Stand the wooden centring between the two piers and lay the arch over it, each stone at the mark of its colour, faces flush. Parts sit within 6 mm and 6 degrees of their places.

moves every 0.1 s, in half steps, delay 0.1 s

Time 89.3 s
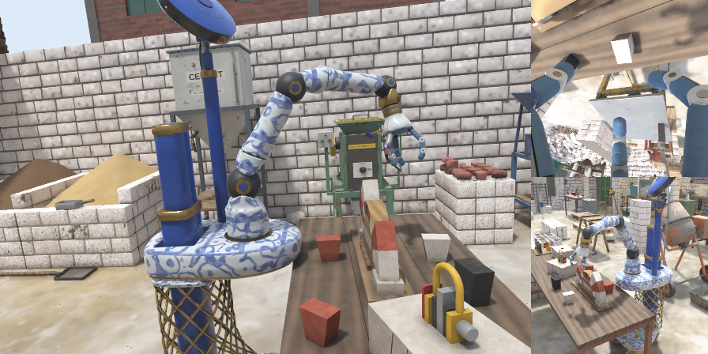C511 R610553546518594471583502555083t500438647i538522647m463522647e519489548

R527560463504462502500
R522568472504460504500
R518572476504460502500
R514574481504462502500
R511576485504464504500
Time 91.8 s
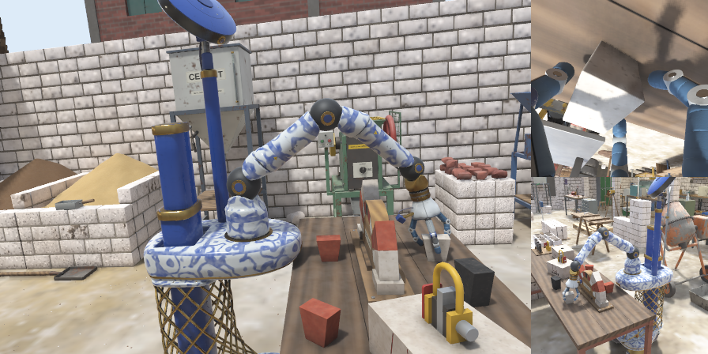C511 R625618533526596493527499596083t500438647i538522647m463522647e543511531

Rt500513500i492495500m509494500
Rt500520500i491495504m509495504
Ri482490496m519489495
Rt500513499i480489493m520489493
Rt500516498i480489492m520489492
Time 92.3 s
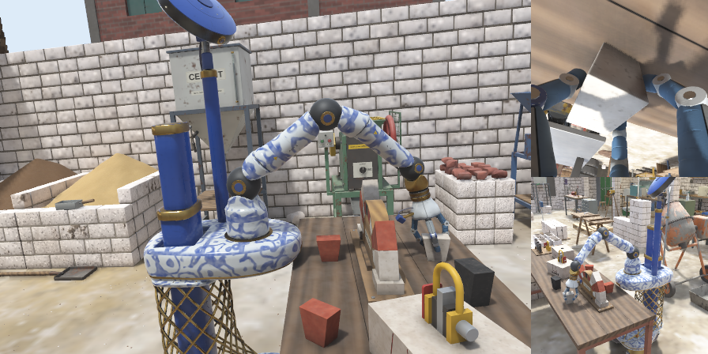C511 R625618532526596493527499596054t500453647i525515647m476515647e543511531

Rt500521496i482487490m517487490
Rt500526494i485485489m515484489
Rt500530493i487481489m512480489
Rt500534490i490478488m510477488
Rt500535490i490477488
Rt500535489
hold
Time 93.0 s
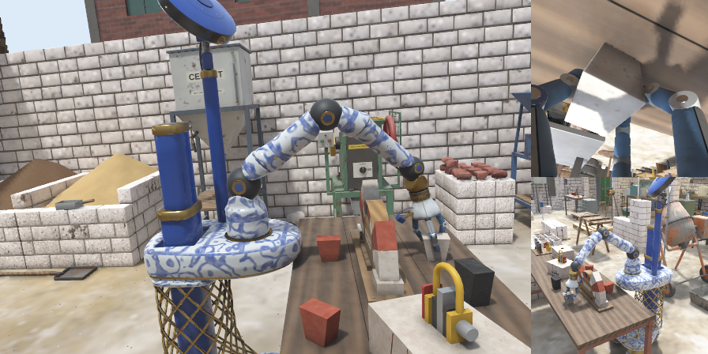C511 R625618533526596493527499596039t500453647i513512642m487513642e543511531

R500496500
R500476500
R500450500
R496424496500506504500
R493408495501514508500
R491404495503524512500
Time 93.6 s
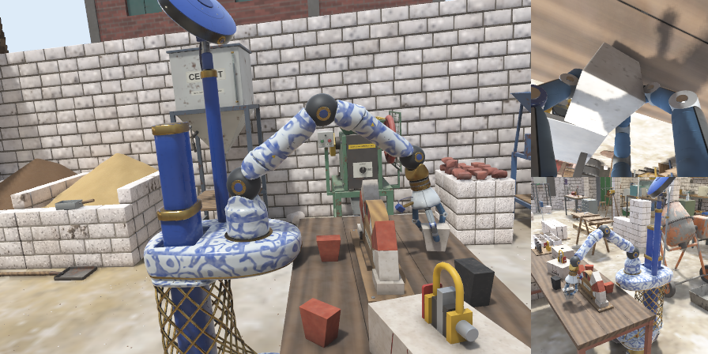C511 R624608532524597493530499595039t500453647i513512642m488512642e540507530

R487408493505532514500
R487414489505536516500
R487418487508536517500
R487420489508536517500
R485424487509534515500
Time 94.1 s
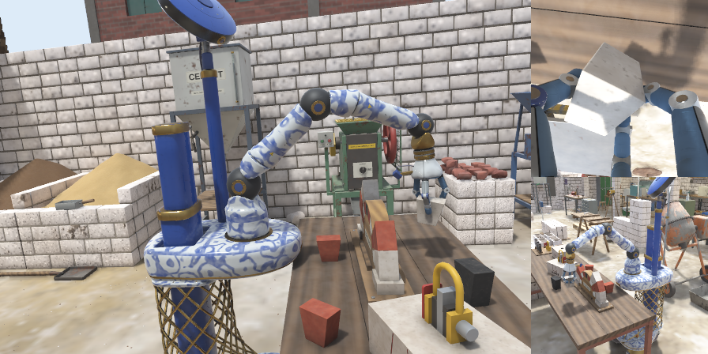C511 R621585530509599494557500582039t500452647i513512642m488512642e536503532

R480424484509536515500
R476426478511536515500
R470430475511536513500
R463436469513536513500
R454446462513536513500
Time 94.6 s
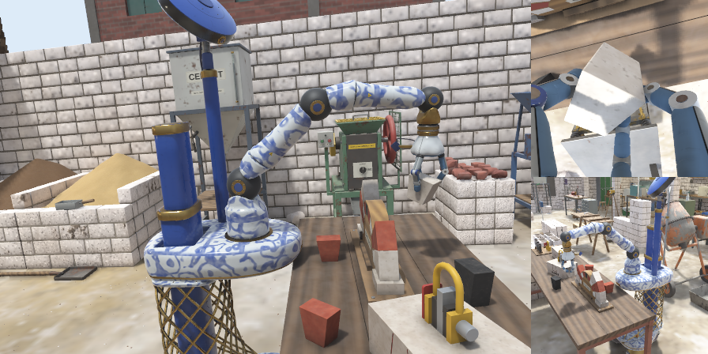C511 R614567525496600504580501560039t500452647i513512642m487512642e536503530

R448460457515536511500
R439472453515536511500
R435484450515536511500
R437492450515536509500e453476464
R437496452517536506500e453476466
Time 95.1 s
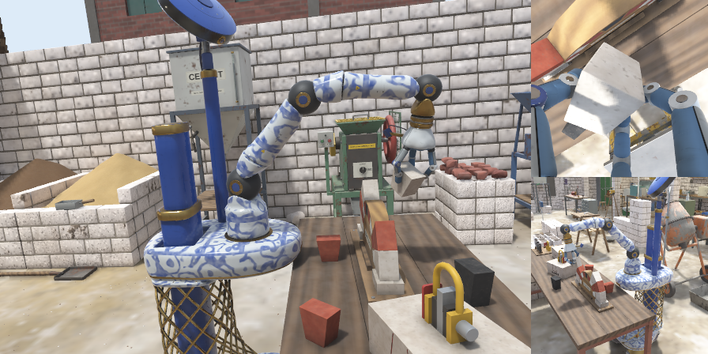C511 R599560514492598520595502532039t500452647i513512642m487512642e527497523

R435498450517536506500
R435498450516534505500
R435504450518534504500
R437514452518534504500
R453538464514528503500
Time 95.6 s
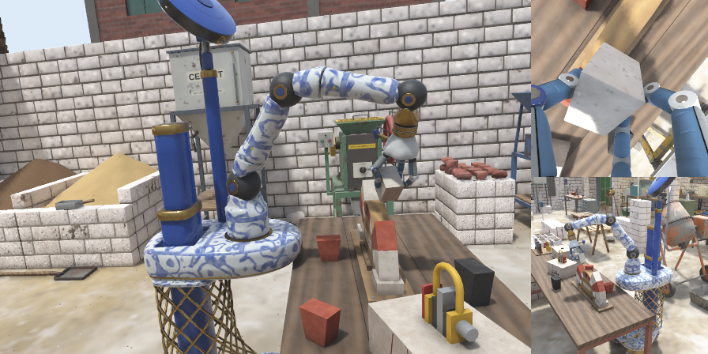C511 R583561502498593537600503500039t500452647i513512642m487512642e514491516

R472560478508520501500
R487562489504510502500
R496550496502504502500
R500526500
R500508500
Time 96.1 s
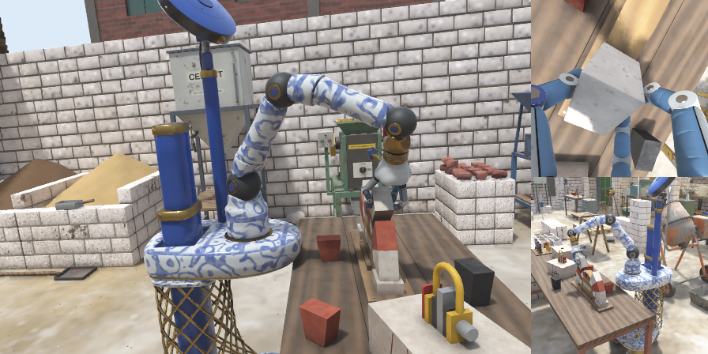C511 R577573498502590543599504488039t500452647i513512642m487512642e511491512

hold
hold
R500502500498500500500
R500510500496500500500
R500516500
R500518500498500500500
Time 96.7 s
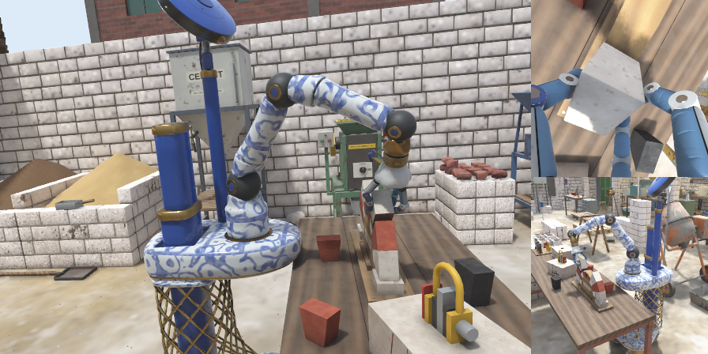C511 R578576498502591542599503487039t500452647i513512642m487512642e512491512

R500516500
R500512500
R500506500
hold
hold
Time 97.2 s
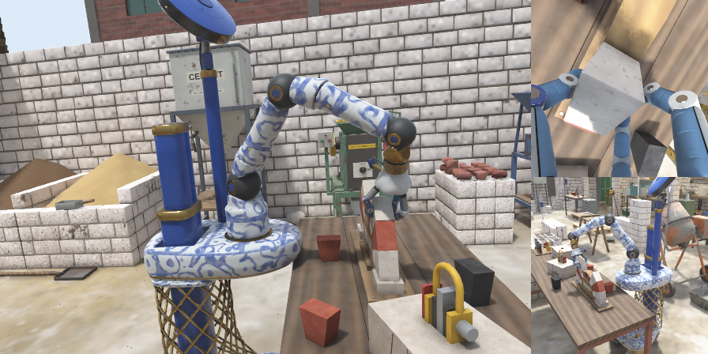C511 R578580498502591541599503487039t500452647i513512642m487512642e512492512

Rt500488500i501495497m498495497
Rt500474498i509505498m491505498
Rt500469495i508506498m492506498
Ri507508497m493509497
R500502500t500502500i516509503m484509503
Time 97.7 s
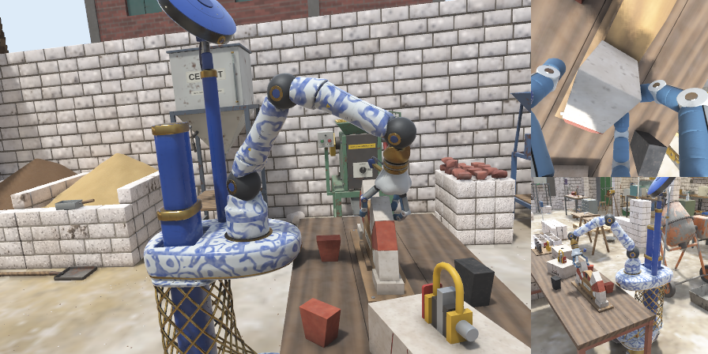C511 R578580498502591541599503487066t500425644i519515639m481515640e512492512

Rt500513503i517507505m483507505
Rt500515503i512503505m488503505
Ri507501504m493501504
Ri504500503m497500503
Rt500502500
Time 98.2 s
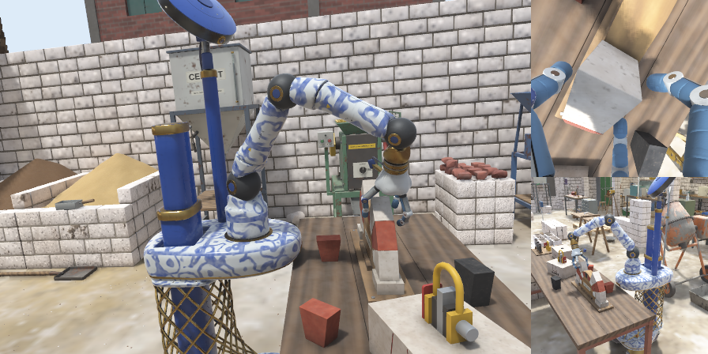C511 R578580498502591541599503487082t500437646i536521644m464522645e513492512

hold
Ri500500501
R500496498
R501474488
R498450474
R486438453496494500500
R470442436494488501500
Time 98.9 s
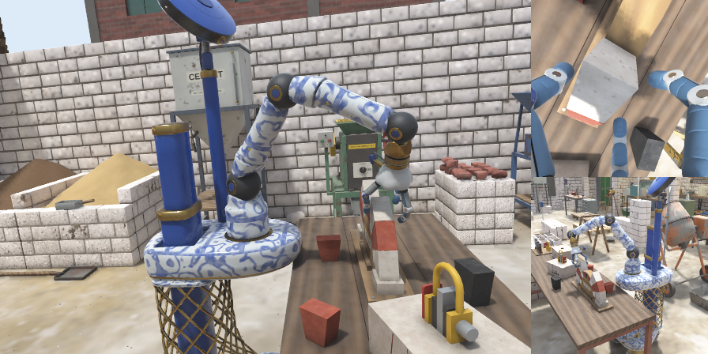C511 R578575495502591541599503487083t500438646i537522647m463522646e512492512

R451462428490478499500
R437486425486468499500
R429506428484464499500
R427516430484464497500
R423524433484464495500
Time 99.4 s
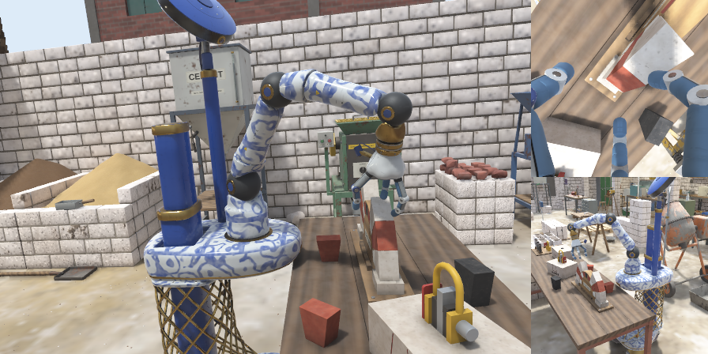C511 R566567479496595532600502505083t500438646i537522647m463522646e507491509

R422530435484464495500
R424534437484464495500
R424538439483464494500
R426540441483466492500
R428544440485466491500
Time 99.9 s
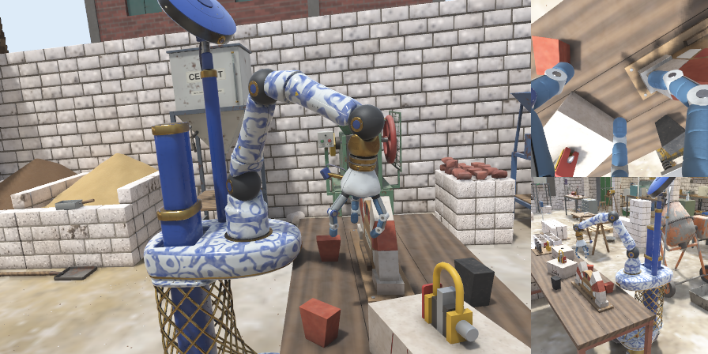C511 R546575461492598517593501537083t500438646i537522647m463522646e499488509

R430550442485464491500
R433556446487466489500
R444560455489472491500
R456564464491480493500
R476562480496490496500
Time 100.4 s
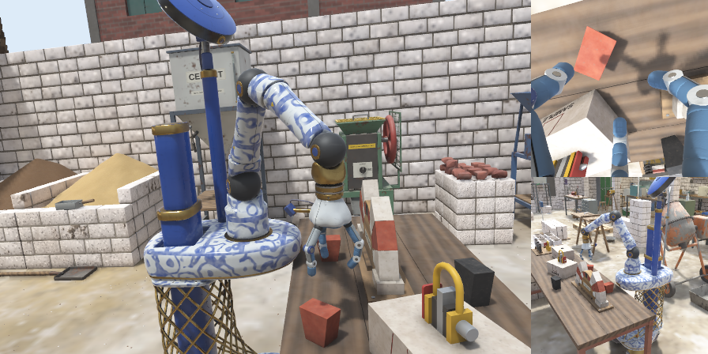C511 R528588446498600503577500563083t500438646i537522647m463522646e492488505

R489552491
R498530498
R500510500498500500500
hold
hold
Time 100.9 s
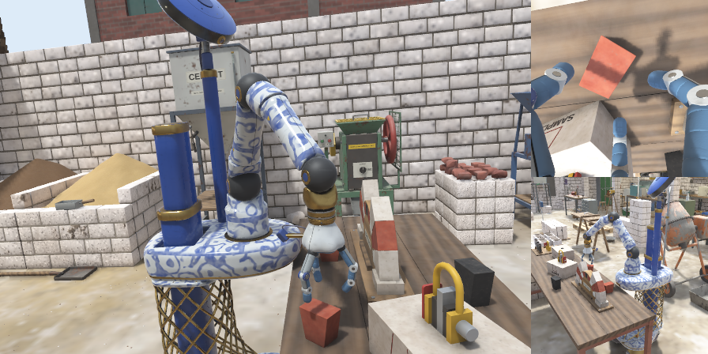C511 R523601442500600500573500569083t500438646i537522647m463522646e492491500

R498524500
R496548500
R496564498
R498564498
R500558500
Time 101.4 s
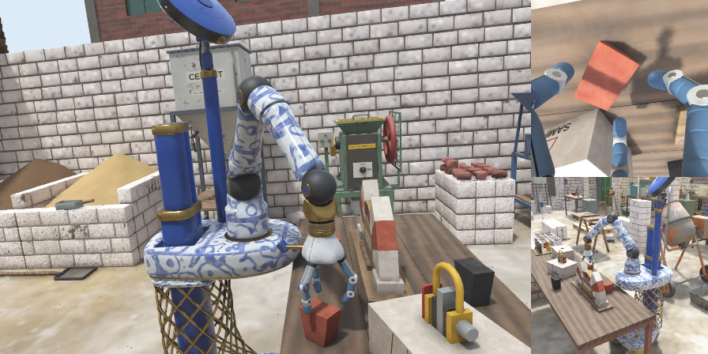C511 R523609442500600500573500569083t500438646i537522647m463522646e493494496

R500544500
R500524502
hold
hold
hold
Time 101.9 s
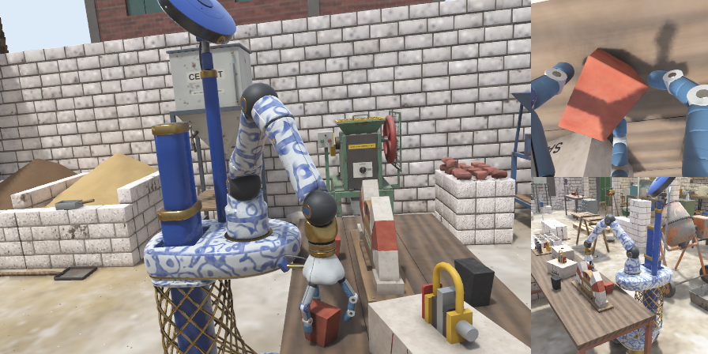C511 R522619442500600500573500569083t500438646i537522647m463522646e495498492

Rt500520501i487493501m512493502
Rt500520500i489493502m512493501
Ri480488494m520488494
Rt500515498i480488492m520488492
Rt500518497i481488491m519488491
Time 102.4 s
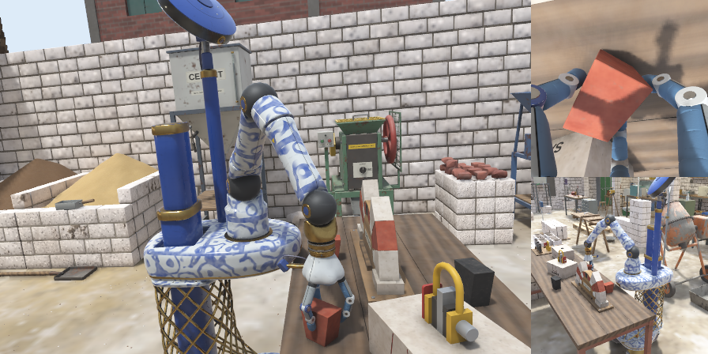C511 R522619441500600500573500569055t500453647i526515647m475515647e495498492

Rt500524496i483487490m516486490
Rt500529494i485484489m514483489
Rt500532492i488481488m512480488
Rt500534491i490477488m510477488
Rt500535489
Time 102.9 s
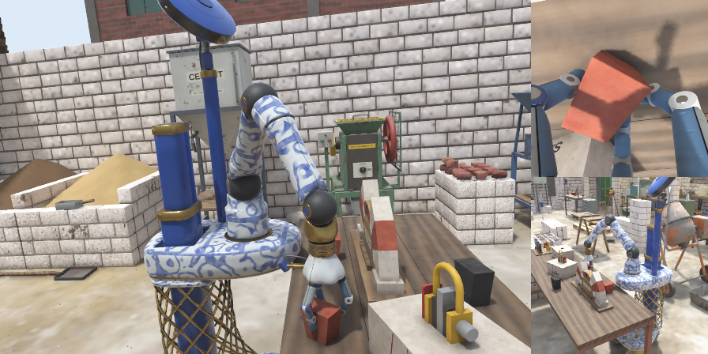C511 R523619442500600500573500569040t500453647i512513642m487513642e495498492

hold
hold
R500478498
R500454500
R505430508
R511416515502504502500
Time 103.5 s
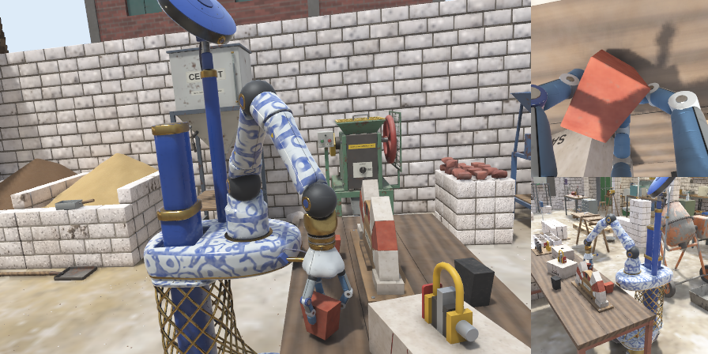C511 R523613442500600500573500569039t500453647i512512642m487512642e494496494

R523410528502510504500
R534408541505516506500
R541412552507520505500
R545418554507524507500
R548422558509526507500
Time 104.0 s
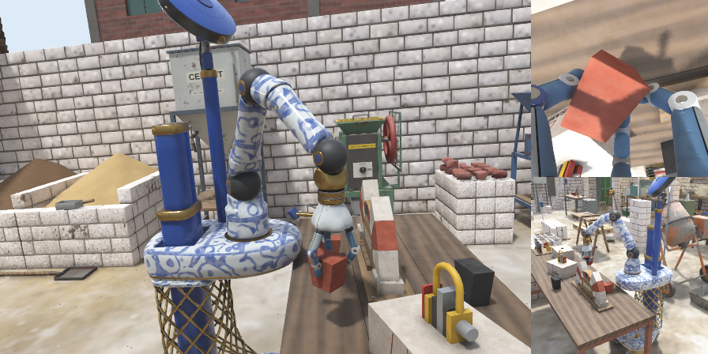C511 R530590452497600504581500559039t500453647i512512642m486512642e494487507

R550422562509526507500
R552424565509526507500
R552428563509526505500
R554432565511526505500
R554432567511526505500
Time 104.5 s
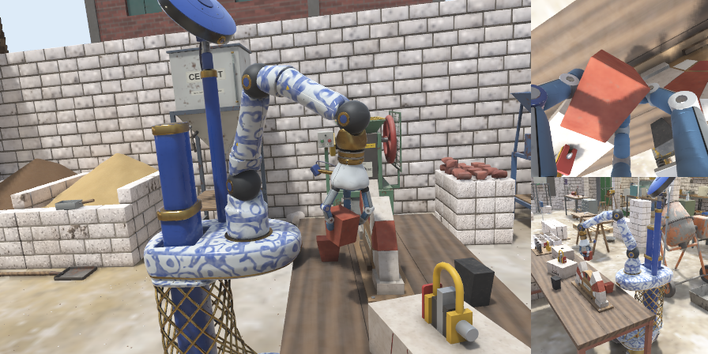C511 R543571468494599512592501538039t500453647i512512642m486512642e495483517

R557432569511526505500
R557432569510526503500
R557436569510526503500
R557440571510524503500
R559446575510524503500
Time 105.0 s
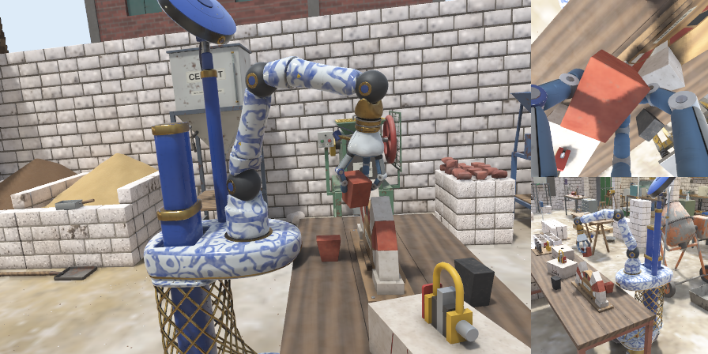C511 R558554486494597522599502516039t500453647i512512642m486512642e498483522

R561452577512526503500
R563466576512526501500
R563484576510524501500
R555520569508522501500
R543554556508518499500
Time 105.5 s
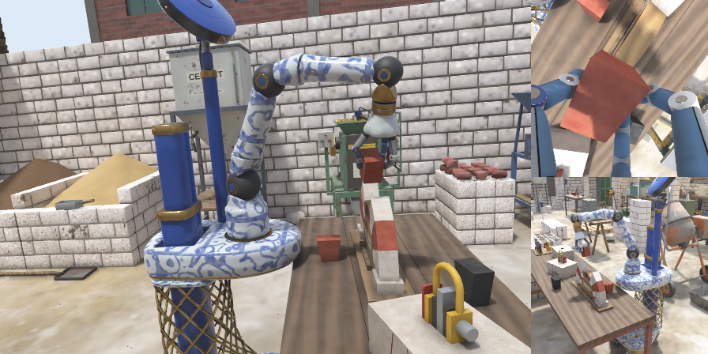C511 R574546507499595531600503494039t500453647i512512642m486512642e503483524

R525572532506512499500
R511574513504506500500
R504564504
R500546500e505506486
R498524500
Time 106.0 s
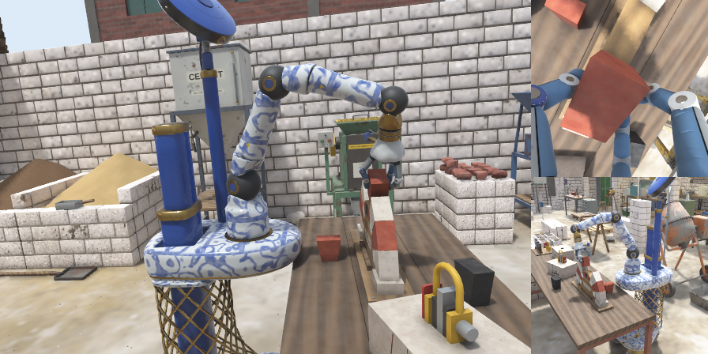C511 R580564513501594535599504487039t500453647i512512642m486512642e507485524

hold
hold
hold
R500504498498500500500
R502512498
R502518498
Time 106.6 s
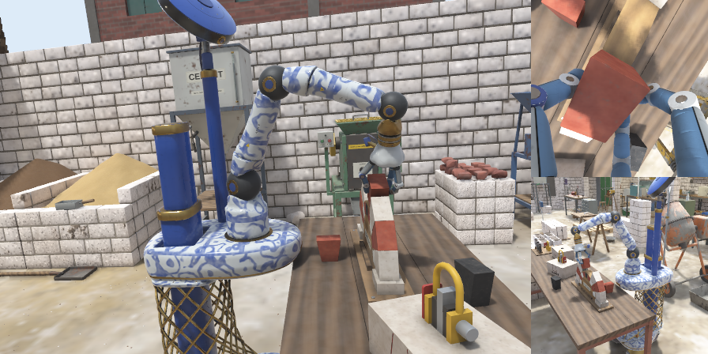C511 R580567513502594534599503487039t500453647i512512642m486512642e507486522

R500518498498498502500
R500514500
R500512500500500500500
hold
hold
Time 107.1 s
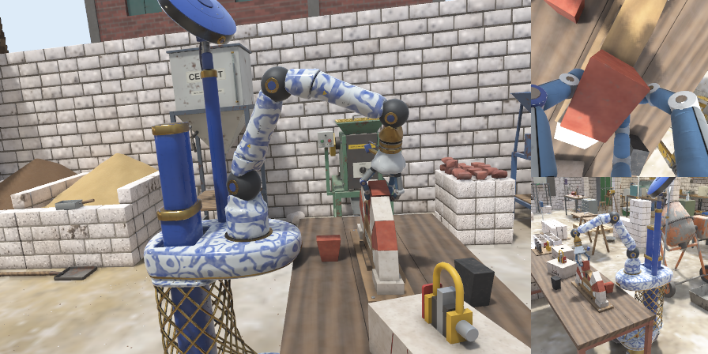C511 R580571513501594533599504488039t500453647i512512642m486512642e508486521

R500498500
hold
hold
Rt500480499i509505498m490506499
Rt500471496m491505497
Rt500469494i508505497
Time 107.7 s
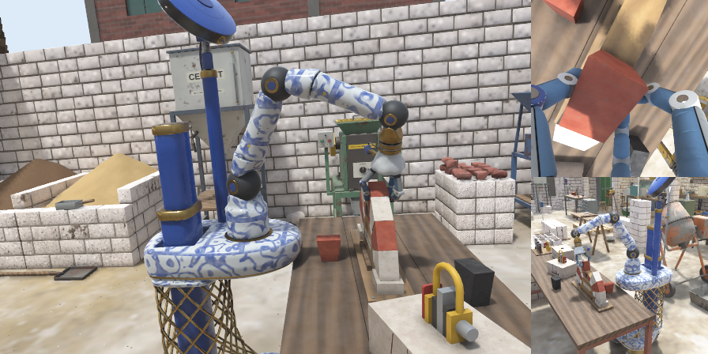C511 R580572513501594534599503487045t500446647i514512640m484512640e508486521

R498502500t500485497i509507498m489507499
R500502500t500506502i518509504m483509504
Rt500514504i515505505m487505505
Rt500513503i509501505m493501505
Rt500507501i505500504m496499504
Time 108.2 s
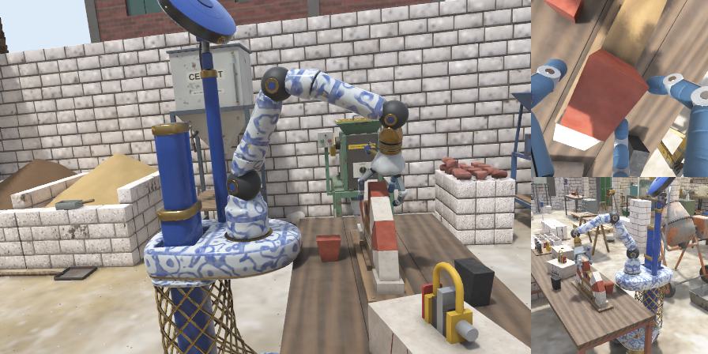C511 R580572513501594534599504487083t500434646i534522643m465523643e509487521

hold
hold
R498474496
R498446496500498500500
R494422505498492500500
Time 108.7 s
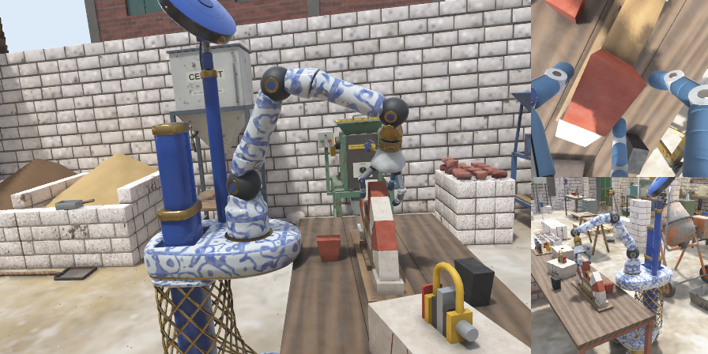C511 R580570512501594534599504487083t500438647i537522646m462522646e508486522

R490410519496486500500
R487404529496478500500
R483404536494472501500
R480404544494466501500
R477414554494464499500
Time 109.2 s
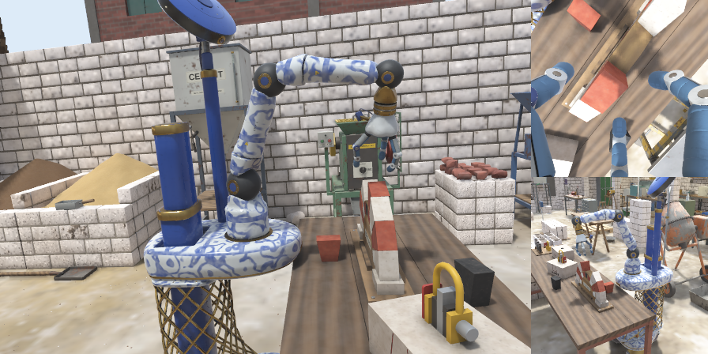C511 R576545518496596529600503505083t500438647i537522646m462522646e503483527

R470426567492462499500
R465440578492462499500
R460456588494462499500
R458472592494464497500
R455490595494464497500
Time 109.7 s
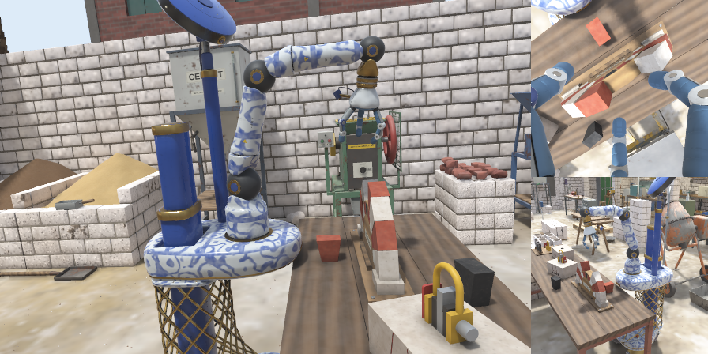C511 R568529538489598520593502538083t500438647i537522646m462522646e496479537

R455504595496464496500
R458522590496462496500
R462540584496462496500
R465560574495464494500
R470574563495464494500
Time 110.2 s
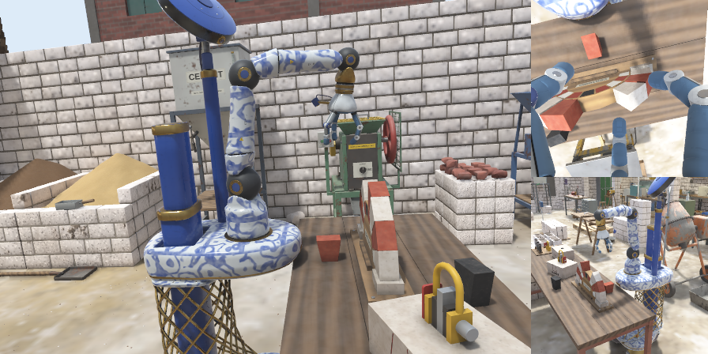C511 R557534561488599510575502566083t500438647i537522646m462522646e484477546

R475586551497464494500
R480590542497464494500
R483594534497464492500
R486596527497464492500
R488598523499464492500
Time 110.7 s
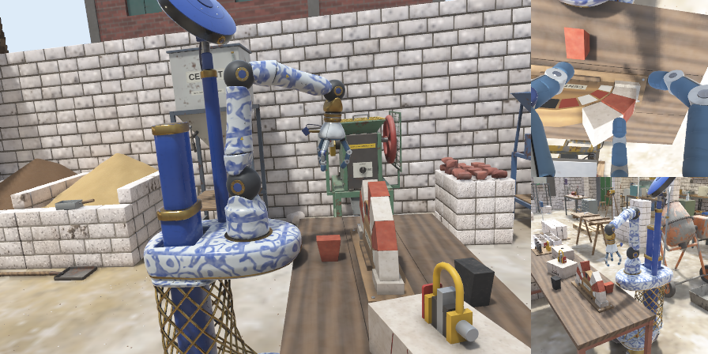C511 R551558573492600503549501587083t500438647i537522646m462522646e480477549

R490600521499464492500
R490600519499466490500
R490600519499468490500
R490598519499474492500
R492590517500480496500
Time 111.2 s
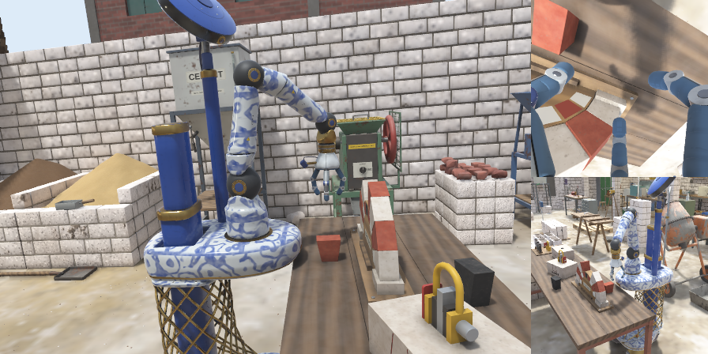C511 R549585578498600500520500598083t500438647i537522646m462522646e488477548

R491578515500488498500
R493562513
R497534506502498498500
R498510502
hold
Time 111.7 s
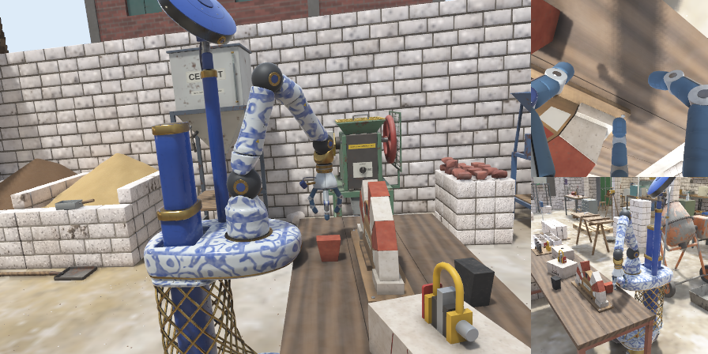C511 R547601581500600500512500599083t500438647i537522646m462522646e501480547

hold
B500499500
B500493500
B500480500
B500466501
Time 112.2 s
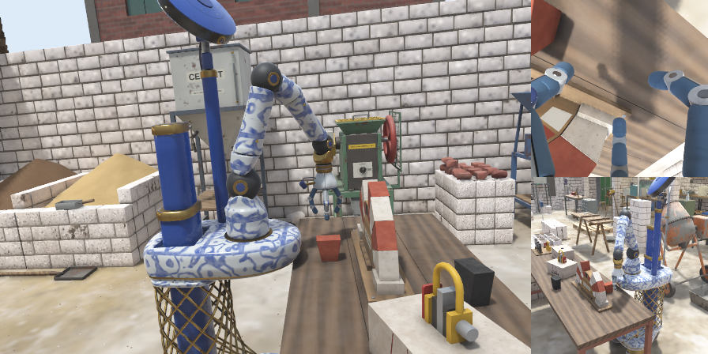C511 R547601580500600500512500599083t500438647i537522646m462522646e501480546

B500456501
R500500498 B500452501
B501451501
B501456501
B500465500
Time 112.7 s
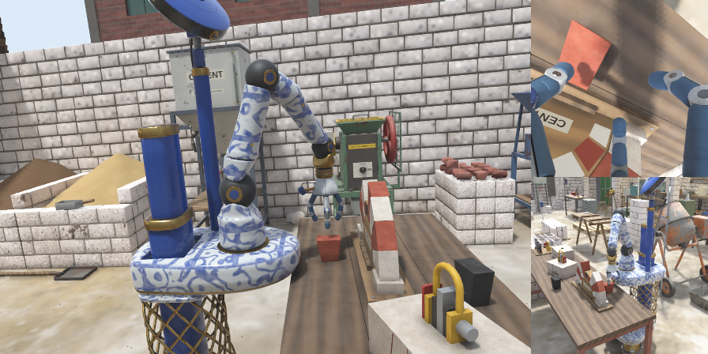C511 R544601557500600500512500599083t500438647i537522646m462522646e498480525

B500478500
hold
hold
hold
hold
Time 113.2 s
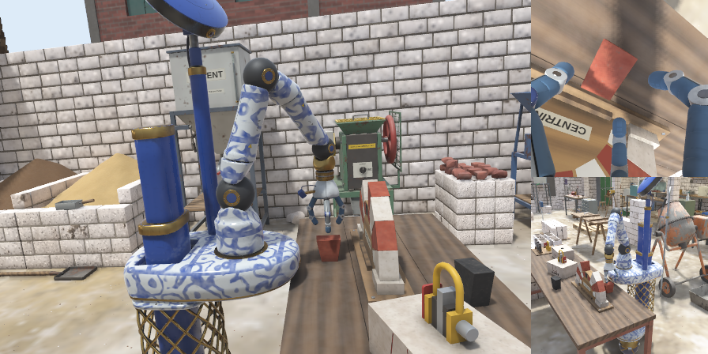C511 R543601549500600500512500599083t500438647i537522646m462522646e497480515

hold
hold
R500524502
R500548502
R500564502498502500500
